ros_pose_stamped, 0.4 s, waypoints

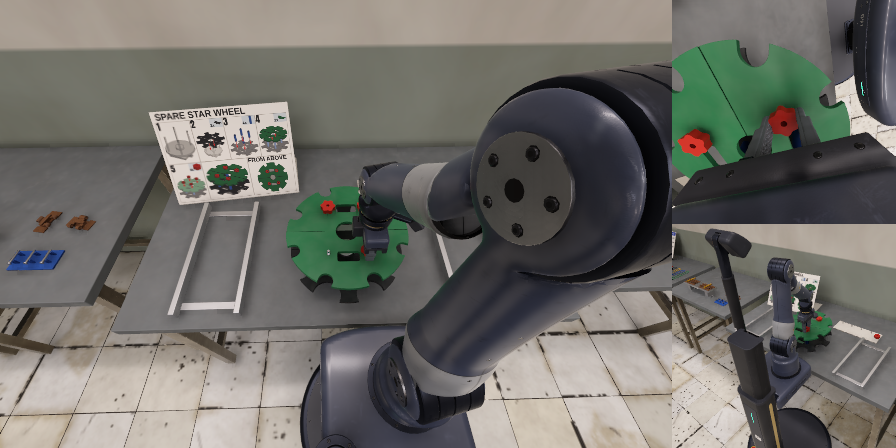R 338 53 170, 0 0 -100, -100 2 0, 34. Base. Head -3 54. Camera 13 150 734, 58 -3 -81, -5 -100 0
pose: {position: {x: 0.3377, y: 0.0528, z: 0.1701}, orientation: {x: -0.700, y: 0.714, z: 0.001, w: 0.002}}
gripper: {position: 0.0338}
base: {forward: 0.0000, left: 0.0000, turn_left: 0.000}
head: {pan: -0.052, tilt: 0.951}

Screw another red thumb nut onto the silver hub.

pose: {position: {x: 0.3378, y: 0.0525, z: 0.1679}, orientation: {x: -0.326, y: 0.945, z: 0.000, w: 0.002}}
gripper: {position: 0.0000}
